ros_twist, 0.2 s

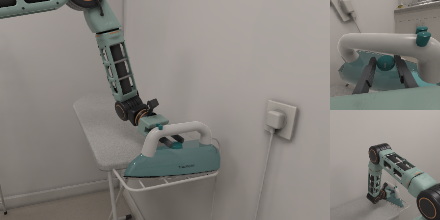R 347 -552 946, -40 -88 -26, -91 41 1, 39. Camera -285 -718 1210, 92 31 -25, 33 -94 6

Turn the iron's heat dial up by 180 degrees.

twist: {linear: {x: -0.006, y: 0.007, z: 0.000}, angular: {x: 0.00, y: 0.00, z: -0.76}}
gripper: {position: 0.030}
